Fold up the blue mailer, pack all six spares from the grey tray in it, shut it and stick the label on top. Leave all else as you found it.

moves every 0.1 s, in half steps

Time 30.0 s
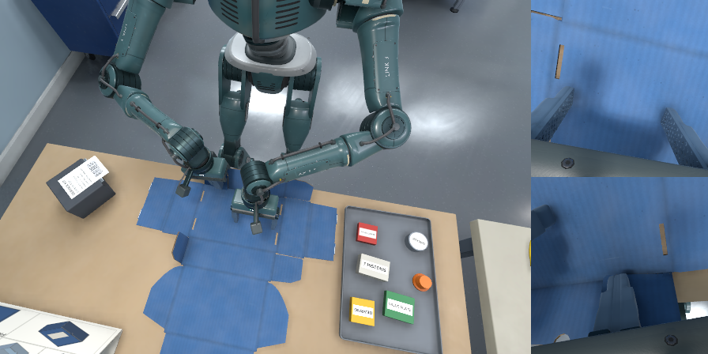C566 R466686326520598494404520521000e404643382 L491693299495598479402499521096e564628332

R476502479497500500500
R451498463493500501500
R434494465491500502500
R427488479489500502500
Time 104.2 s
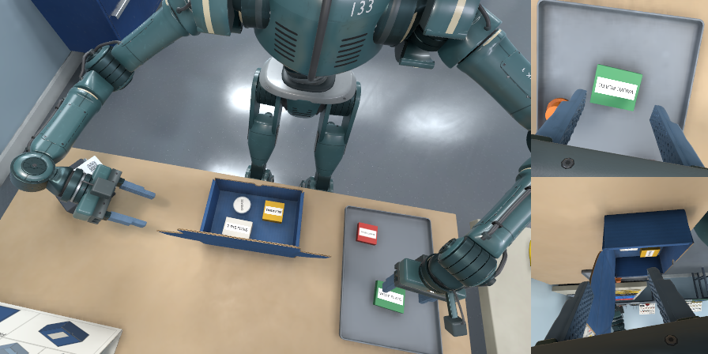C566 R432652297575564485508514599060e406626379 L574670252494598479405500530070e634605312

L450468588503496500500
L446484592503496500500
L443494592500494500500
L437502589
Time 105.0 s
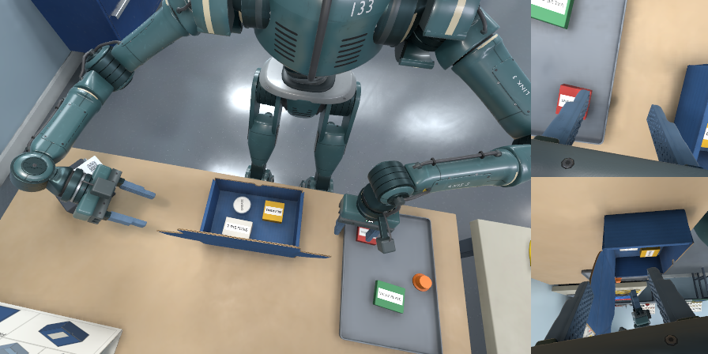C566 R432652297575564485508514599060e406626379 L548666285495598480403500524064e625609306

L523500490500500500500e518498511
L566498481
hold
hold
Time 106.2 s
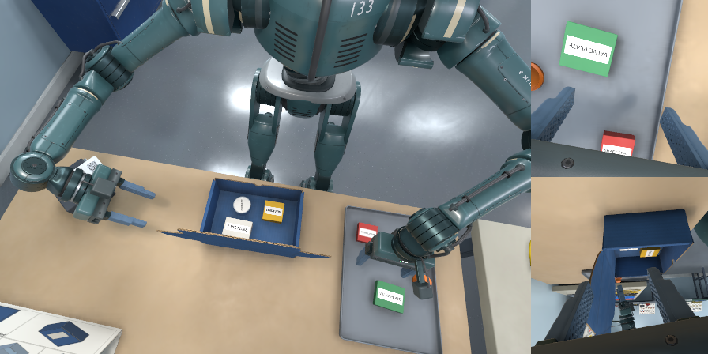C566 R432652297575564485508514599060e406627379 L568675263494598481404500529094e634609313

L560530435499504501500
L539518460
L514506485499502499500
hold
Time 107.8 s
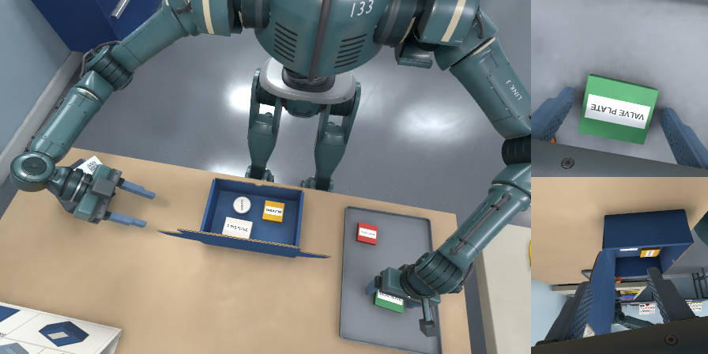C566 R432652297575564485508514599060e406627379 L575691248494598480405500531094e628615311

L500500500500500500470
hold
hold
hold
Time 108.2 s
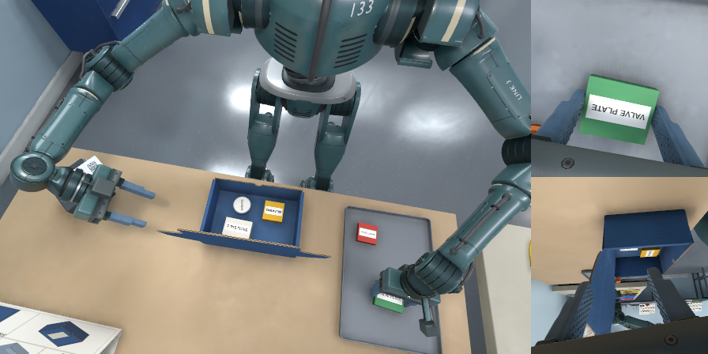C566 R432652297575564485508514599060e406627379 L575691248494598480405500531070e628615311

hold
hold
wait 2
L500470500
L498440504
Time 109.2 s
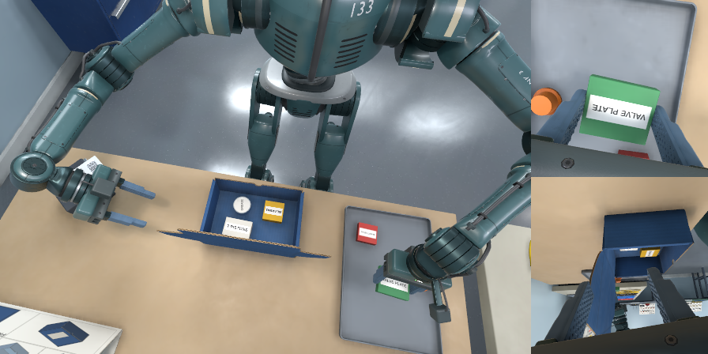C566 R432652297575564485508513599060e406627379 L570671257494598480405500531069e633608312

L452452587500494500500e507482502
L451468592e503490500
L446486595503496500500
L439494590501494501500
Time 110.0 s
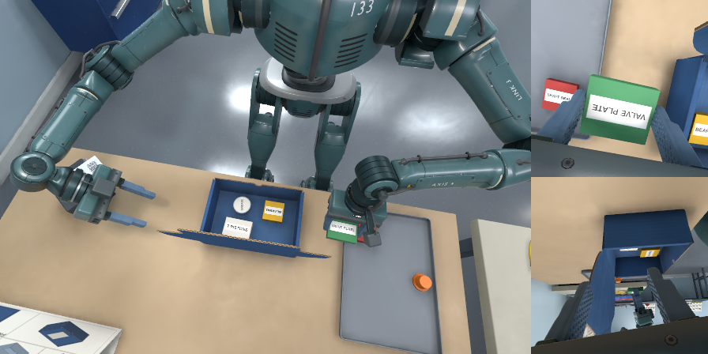C566 R433652297575564485508513599060e406626379 L542666287495598480403500524069e622611305

L388502507501496501500
L386500506500496500500
L386502506
L388506504499498501500
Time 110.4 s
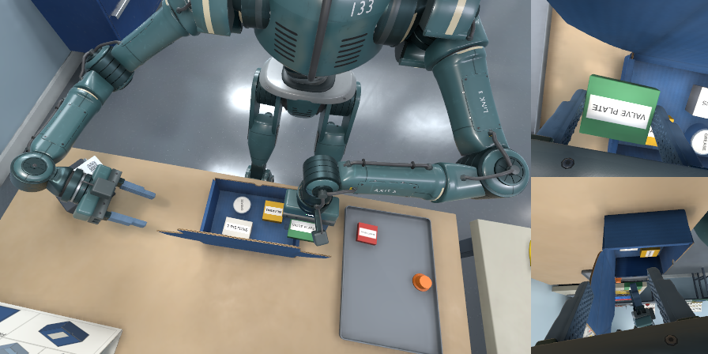C566 R432652297575564485508513599060e406626379 L518667288496598480402501521069e598613298

L401516503500496503500e401510495
L420528504e421512502
L450550502e449522509
L476568500e474532513
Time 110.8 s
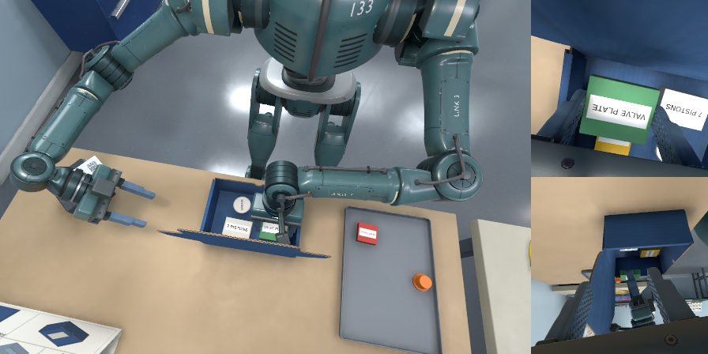C566 R432652297575564485508514599060e406626379 L503675288496598480402500519069e581617298

L493576501e488534514
L500570500
L503560500
L503546500500500500500
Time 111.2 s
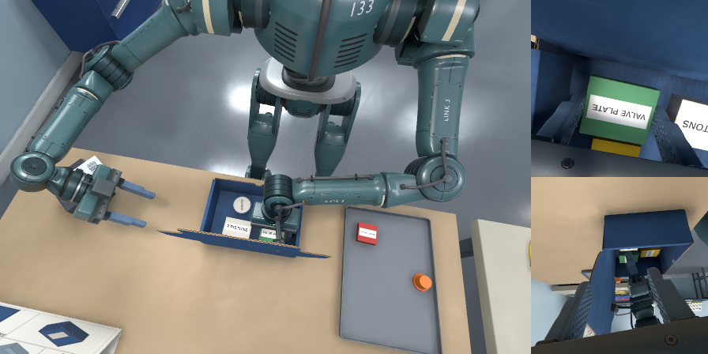C566 R432652297575564485508513599060e406626379 L503689288495598480402499520069e580623301

L500526500
hold
L500500500
hold
L500500500500500500514
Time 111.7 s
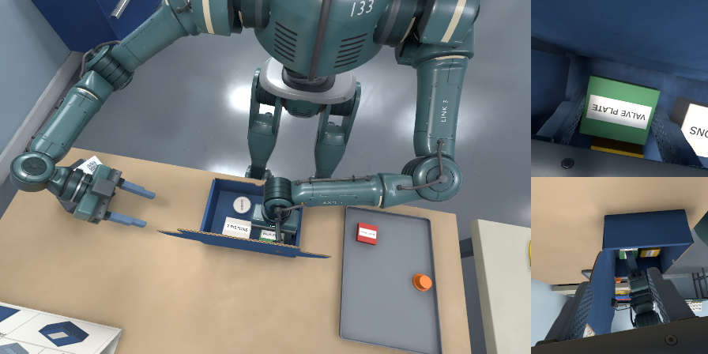C566 R432652297575564485508513599060e406626379 L503691288495598480402499520069e579625302

L500500500500500500508
hold
hold
hold
hold
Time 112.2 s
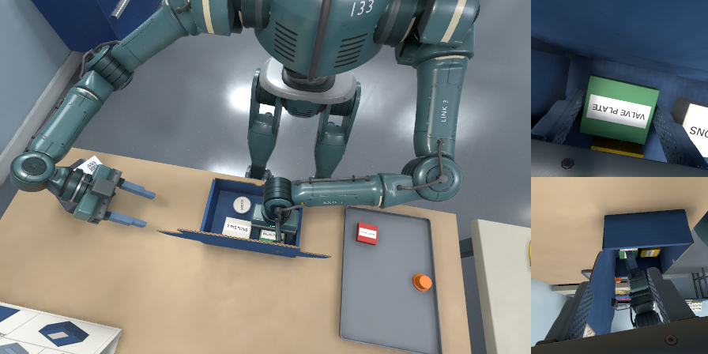C566 R432652297575564485508514599060e406626379 L503691288495598480402499520077e579625302

L501466507
L502430511
L505406512e509456481
L514406509500498500500e512454481
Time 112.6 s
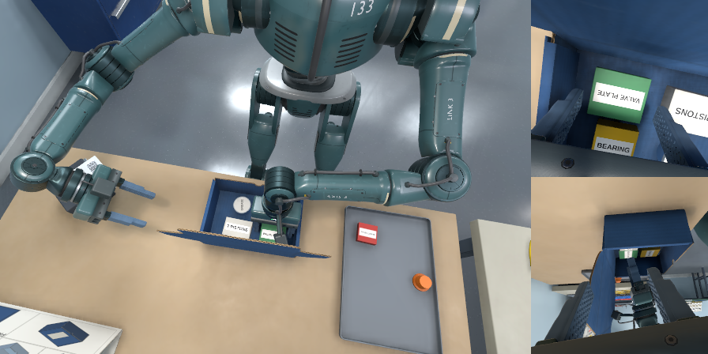C566 R432652297575564485508514599060e406626379 L503680290495598480402499520077e581620299

L537422505500488500500
L565450498501480499500
L592474492501472499500
L608488489501466499500
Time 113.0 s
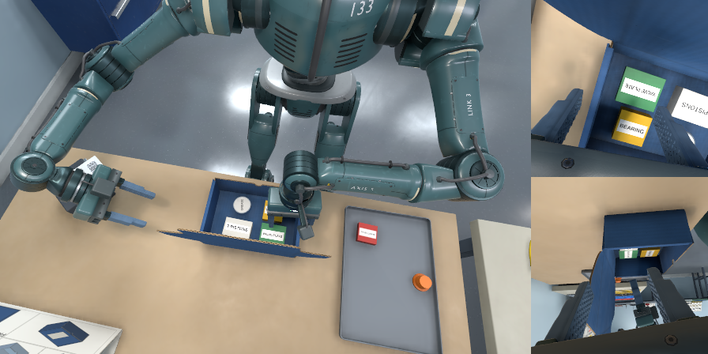C566 R432652297575564485508514599060e406627379 L516667290498598479400499507077e592615298

L615496490500464497500e598494514
L614496489499466499500e599490521
L611496486500466500500e598488528
L610496482501464499500e592488533
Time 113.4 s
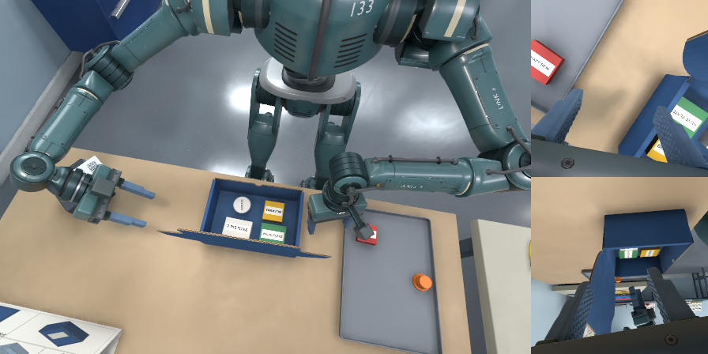C566 R432652297575564485508514599060e406626379 L539666288503598479402499482077e613614302

L603498477501464499500e582486534
L601498471500464500500
L595498465500462500500
L590498459500462497500
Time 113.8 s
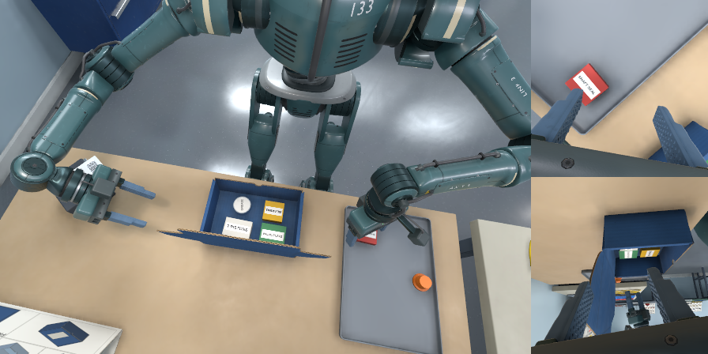C566 R432652297575564485508514599060e406627379 L560666282508598481410499457077e629611310

L585500453500462497500
L579500450500462500500
L576502447500460500500
L575508449500462500500
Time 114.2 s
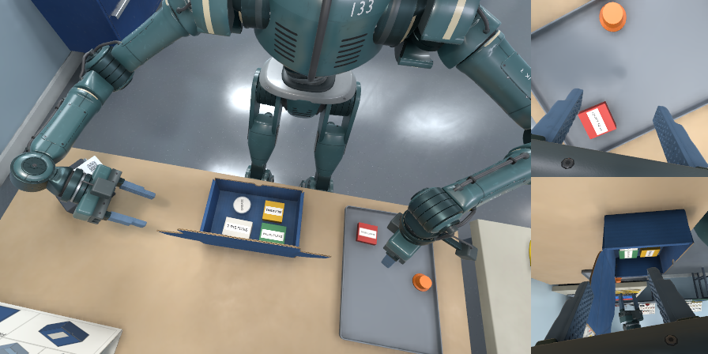C566 R432652297575564485508514599060e406627379 L577666272513598485425500433077e636609315

L569524451499462499500e511496509
L560538456499462499500e504502504
L555552459499462499500e499508501
L546556464500464500500e492520500
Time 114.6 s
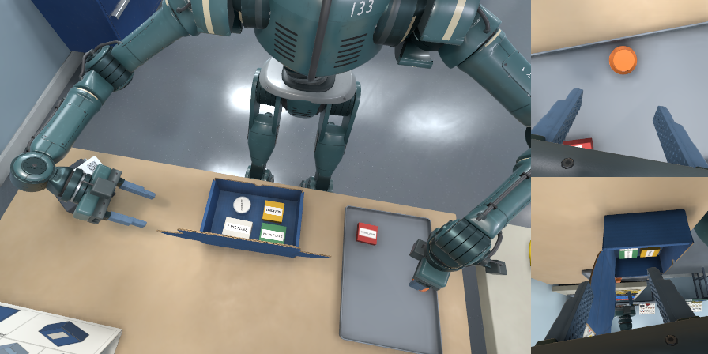C566 R432652297575564485508514599060e406626379 L590673262517598489447500415077e638609316

L528538477500476500500e493514498
L509516492
hold
L500498500
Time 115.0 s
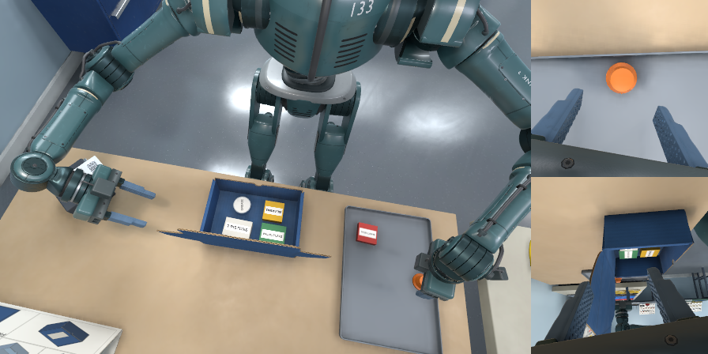C566 R432652297575564485508513599060e406627379 L594678259518598491456500410077e637611316

L503502500500500500473
L515518492
L525534489
L525542489
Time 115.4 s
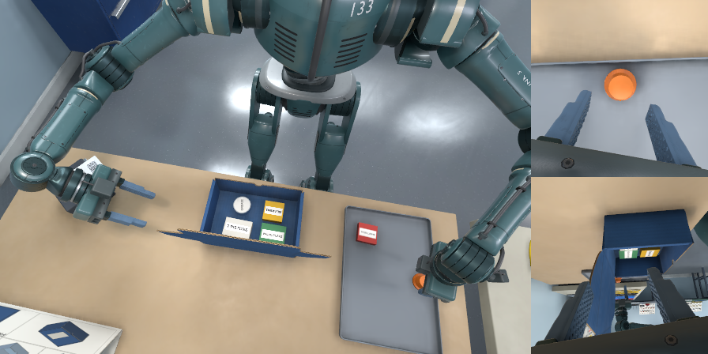C566 R432652297575564485508514599060e406627379 L597681258518598491456500410056e637612316

L517542492
L509538495
L506536497
L504522499
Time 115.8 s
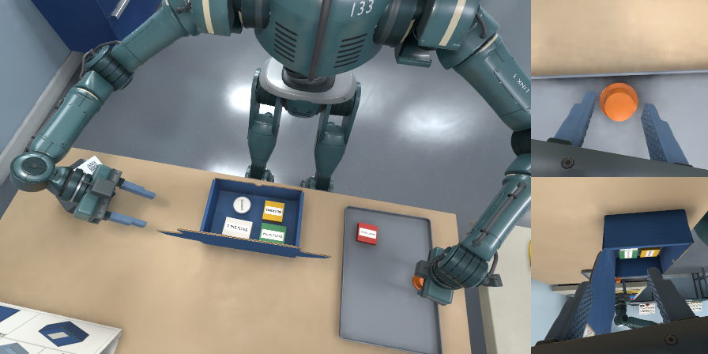C566 R432652297575564485508514599060e406627379 L599690256518598491456500410050e636615317

L501508499
hold
hold
L500500500500500500475
hold
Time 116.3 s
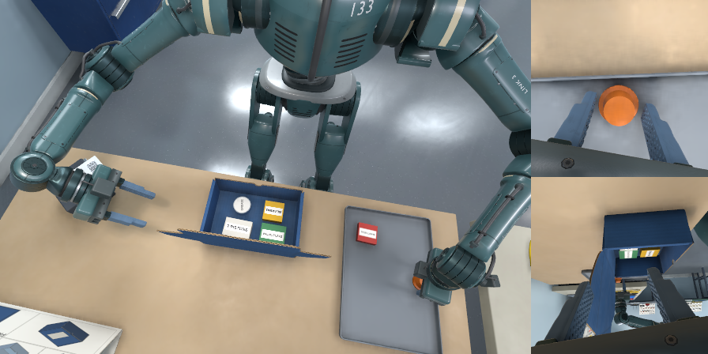C566 R432652297575564485508514599060e406627379 L600691256518598491456500410046e635616317

hold
hold
hold
hold
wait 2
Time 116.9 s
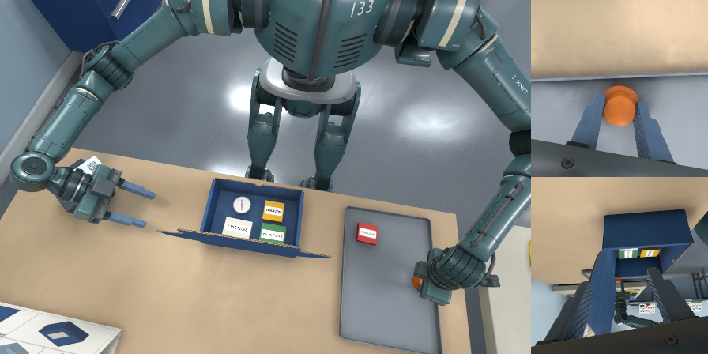C566 R432652297575564485508514599060e406627379 L600691256518598491456500410031e635616317

L500470500
L497440503500502500500
L482420510500508500500
L466418522500518500500e513466499
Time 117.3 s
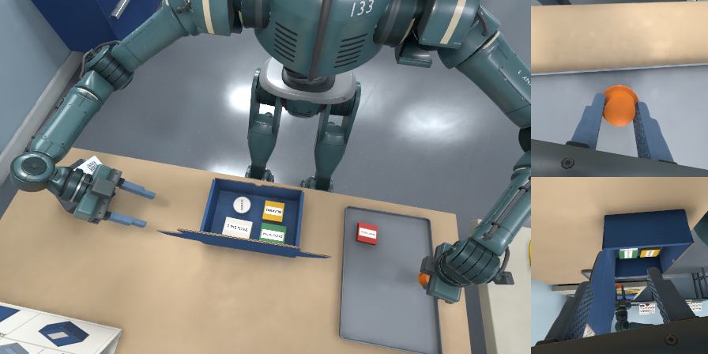C566 R432652297575564485508514599060e406627379 L597679258518598490453500412031e638612317

L444424537500528500500
L430438547500534500500
L422458551500536500500
L419472554503538500500
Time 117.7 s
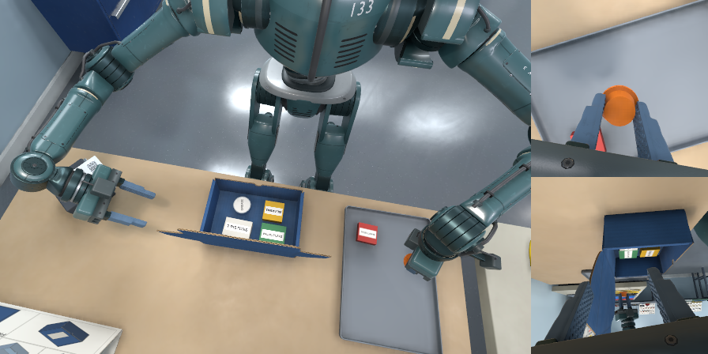C566 R432652297575564485508513599060e406627379 L583667268515598485432499426031e638608316

L421486553503538500500
L421494553500538500500
L419500554500538500500
L417502554500538500500e462508473
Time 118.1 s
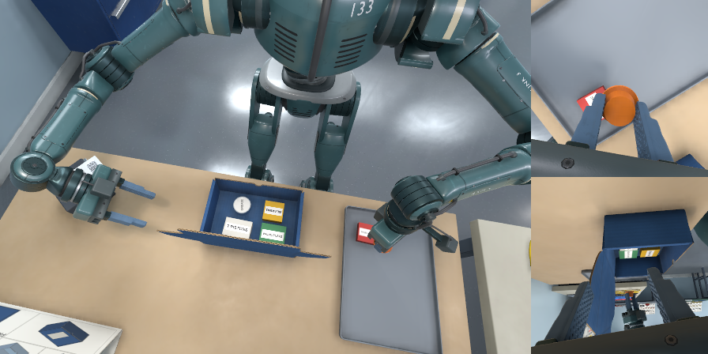C566 R432652297575564485508514599060e406627379 L566666279511598482415500448031e633610312

L412502552501538501500
L408500548501538501500
L404502549501538501500
L401504546500536500500
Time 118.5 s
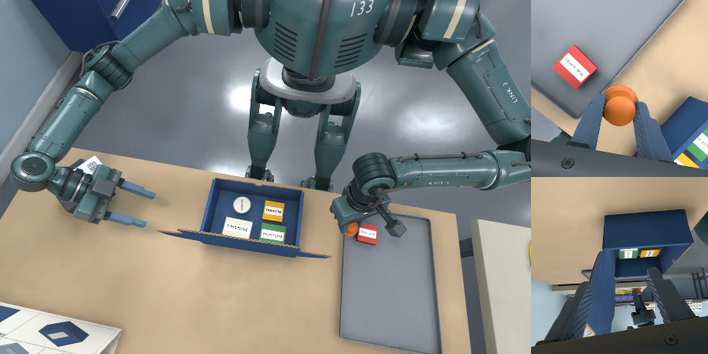C566 R432652297575564485508513599060e406626379 L547666289505598480404500473031e621613306

L397504544500534500500e413514466
L395504541500534500500e405510470
L392504541501534501500e402508475
L393504540501534501500
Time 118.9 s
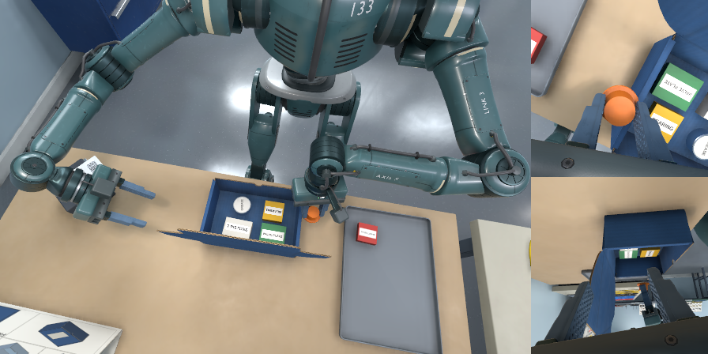C566 R432652297575564485508513599060e406626379 L525667298501598480400500497031e601616299

L393504540499534501500
L400508539499532501500
L421526531500524500500
L448548520501516501500
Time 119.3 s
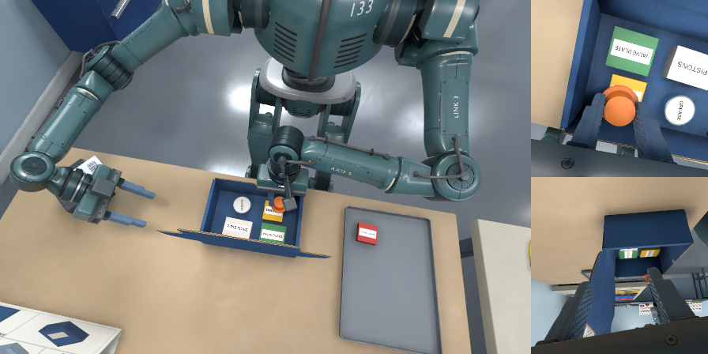C566 R432652297575564485508514599060e406627379 L506671305497598480401501517031e582618299

L474562510
L493564504e497524511
L501558501
L503548500
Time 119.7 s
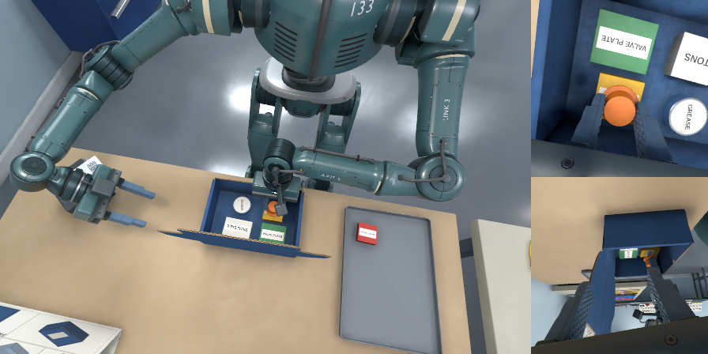C566 R432652297575564485508514599060e406626379 L504683306496598480402500519031e580623301

L501528499500502500500
hold
hold
hold
L500498500499500499514
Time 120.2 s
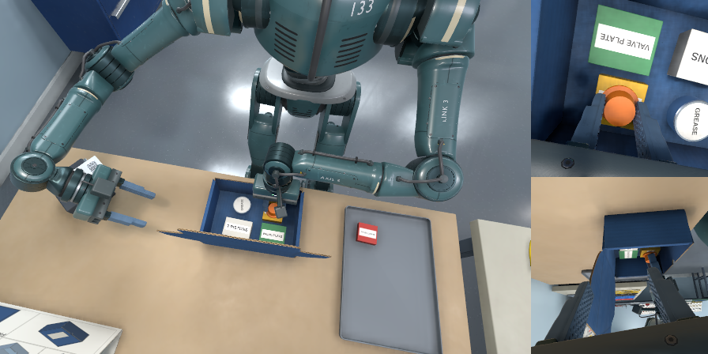C566 R432652297575564485508513599060e406626379 L504686306496598480402500520031e580625302

L500500500499500499509
hold
hold
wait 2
L501466507
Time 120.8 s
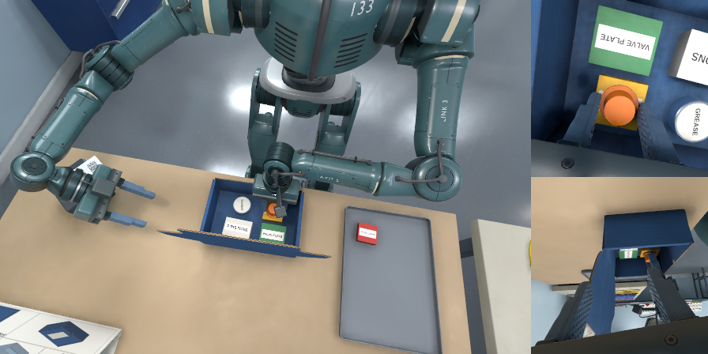C566 R432652297575564485508514599060e406626379 L504686306496598480402500520040e580625302

L504432513
L515414511
L530422503e525462483
L562448488500502500500e562466485
